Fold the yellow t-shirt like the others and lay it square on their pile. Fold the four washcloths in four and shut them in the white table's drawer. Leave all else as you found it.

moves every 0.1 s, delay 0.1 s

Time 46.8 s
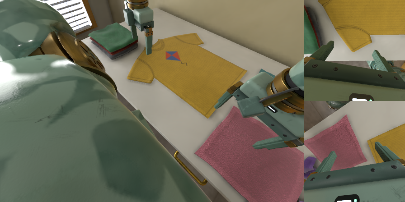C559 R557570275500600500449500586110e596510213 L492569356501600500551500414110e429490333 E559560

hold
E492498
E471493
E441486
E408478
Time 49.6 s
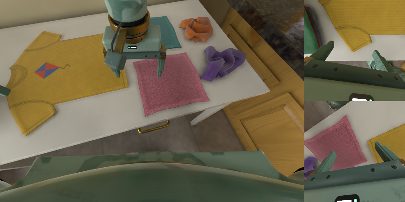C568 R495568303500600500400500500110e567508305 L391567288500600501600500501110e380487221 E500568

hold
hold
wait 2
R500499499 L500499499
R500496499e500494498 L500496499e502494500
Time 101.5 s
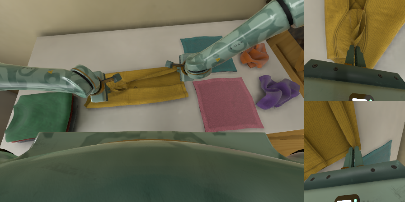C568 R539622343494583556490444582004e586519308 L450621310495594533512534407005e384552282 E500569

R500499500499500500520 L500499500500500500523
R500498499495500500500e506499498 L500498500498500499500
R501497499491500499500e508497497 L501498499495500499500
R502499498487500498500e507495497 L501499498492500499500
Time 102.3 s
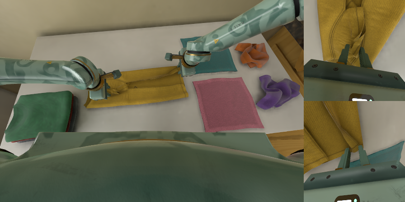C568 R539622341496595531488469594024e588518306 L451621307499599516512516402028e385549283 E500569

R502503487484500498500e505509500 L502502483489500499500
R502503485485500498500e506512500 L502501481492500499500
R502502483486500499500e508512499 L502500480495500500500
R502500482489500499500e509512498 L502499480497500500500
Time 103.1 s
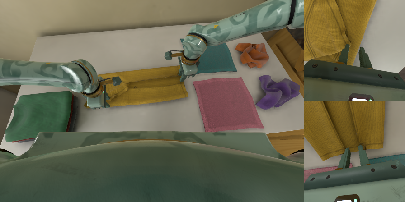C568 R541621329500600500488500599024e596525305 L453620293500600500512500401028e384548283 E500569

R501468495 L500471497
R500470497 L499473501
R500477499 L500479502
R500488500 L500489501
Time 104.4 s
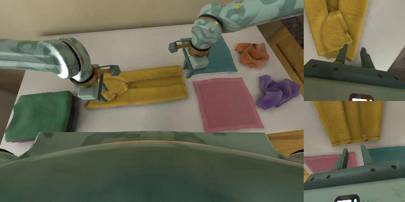C568 R542606325501600503474497596036e601514300 L457604298499600502498502400036e389538290 E500569

R505497490504483499500 L523488522502517501500
R504498490503483499500e508498495 L524490521502517501500
R504498491503483499500e509503495 L525492521502517501500
R504498492504483499500e508502495 L526493521502517500500
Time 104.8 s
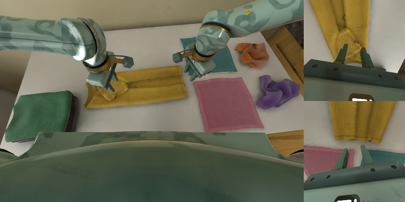C568 R544605321500600509450493586036e604513298 L467599308498600504473504404036e399536298 E500569

R503498492504483499500e509504495 L527494520502517500500
R502499493504483499500e510504495 L527496519502517501500
R502499494503483499500e506501496 L528497518502517501500
R501499494503483499500e503500497 L530498518502517501500
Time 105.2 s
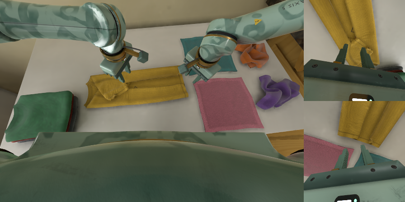C568 R546605318499599515430489570036e608514296 L478598317498600507449505414036e410537305 E500569

R500499494504483498500e503502498 L531499518502517501500
R500500495504484497500e503506499 L534501518502517501500
R500500495504484497500 L537502518502516501500
R498500495505485497500 L539503518502515502500
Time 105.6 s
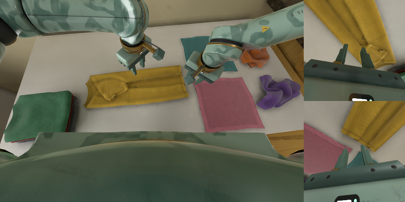C568 R546605315499598520414489550036e609515295 L492597325498600509429505430036e425539309 E500569

R497502495504485496500 L539505517501515502500
R497502497504486496500 L539506517501515501500
R497502496504486497500 L539507516502514501500
R497502496504486497500 L540508515502515502500
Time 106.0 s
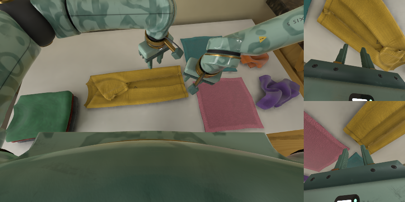C568 R545606314499597526405491530036e606514297 L509600333498599511415504448036e443543311 E500569

R498503496504485496500 L540510515502515502500
R497504497504484496500 L538512514502516501500
R497505497504484497500e498504502 L536513512502516501500
R497506498504484497500e500509502 L532515510502516501500
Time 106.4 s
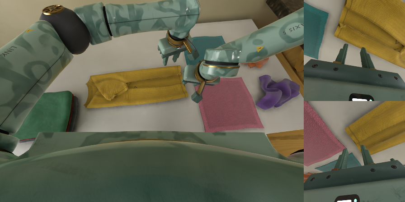C568 R544607313498595531400495507036e604514298 L526605340497599513405502469036e462548308 E500569

R498509499504485496500e499510504 L527518507502516502500
R499519499503489497500e496519506 L521526504501511501500
R499528500502495499500e501531505 L515531503501505500500
R500528499 L509530501
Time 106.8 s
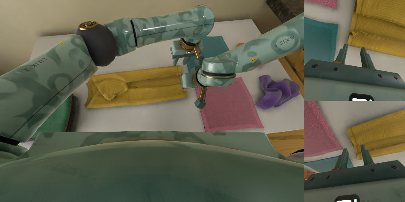C568 R543614312496594535401500488036e603522300 L536614343498599515401499487036e475553302 E500569

R500521499 L505522500
R499511499 L501512499
L500504500
R500500499
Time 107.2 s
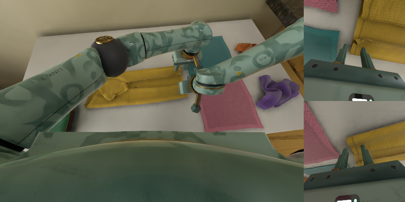C568 R543622313496593535401500488036e603528301 L538622343498599516401500488036e477556300 E500569

hold
hold
hold
R499500500 L497500500
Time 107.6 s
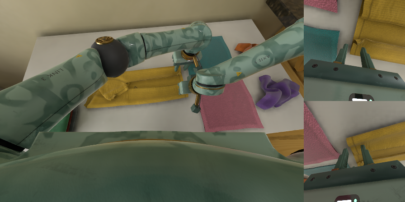C568 R543622312496593535401500488036e603528301 L538622343498599516401500488036e477556300 E500569

R497501499 L495501500
R495502499 L493502501
R495502498 L493502501
R496502498 L494502501
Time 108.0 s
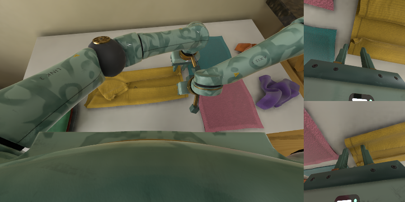C568 R541623312496593535401500488036e601529302 L536623344498599516401500488036e475557301 E500569

R497501499 L495501500
hold
hold
R500500499
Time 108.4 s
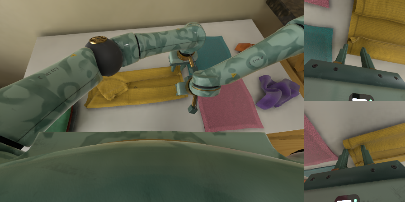C568 R540623312496593535401500488036e600529303 L535623344498599516401500488036e473557302 E500569

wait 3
R500500500 L500501500
R500501500 L500502500
R500502500 L500503500
R500502501 L500502500
R499502501 L500502500
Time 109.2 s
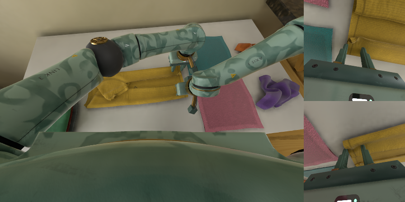C568 R540624312496593535401500488036e600530303 L535624344498599516401500488036e474558301 E500569

R499502500 L500503500
R500502500 L500503500
R500502501 L500502500
R500502501 L499503500
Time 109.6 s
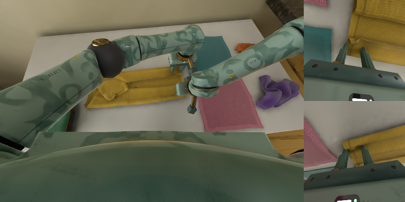C568 R540625313496593535401500488036e600531303 L535625344498599516401500488036e474558301 E500569

R500502501
R500502501
hold
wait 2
R500502501500500500490 L499502500500500500490
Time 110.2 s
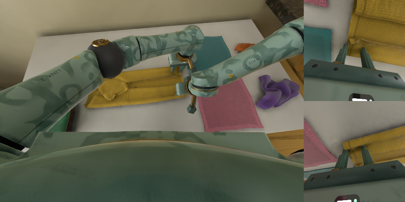C568 R540625313495593535401500488036e600531303 L535626344498599516401500488036e474559301 E500569

R500502501500500500490 L499503500500500500490
R500502500500500500490 L500503500500500500490
R501502500500500500490 L500503500500500500490
R501502500500500500490 L499503500499500500491
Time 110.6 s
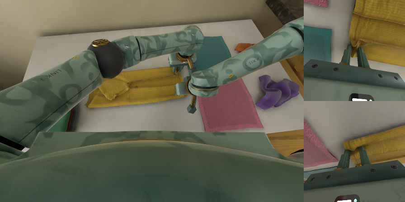C568 R540625313495593535401499487017e600531303 L535626344499599516401501488018e474559301 E500569

R501503501500500499491 L499503500499500501491
R501503501500500499492 L499503500500500501491
R501502500500500500495 L499503500500500500495
R501503500500500500495 L499503500500500500495
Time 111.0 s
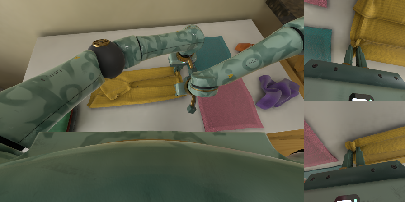C568 R540625313495593536401500487008e600531303 L535626344498599516401500488010e474559301 E500569

hold
hold
L500503500
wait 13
R506498501500501497500 L505497501500500497500
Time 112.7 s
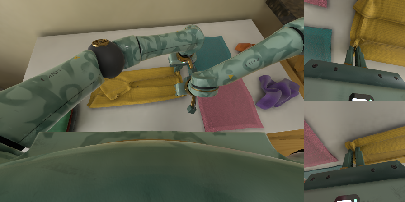C568 R540625313495593536401500487008e600531303 L535626344498599516401500488007e474559301 E500569

R513493502500501493500 L511492502500500494500
R521490503501501489500 L520488503501499490500
R526487502501500487500 L527486502502499488500
R521481502501500488500 L521481502502500489500
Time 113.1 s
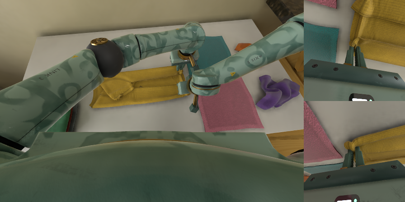C568 R547622314506593537401511488007e599525303 L541622345509598516401511487006e474558301 E500569

R511476501501500492500 L510476502501500492500
R501473500501500495500 L500472501501500495500
R495471499 L494471500
R491470499 L491470499
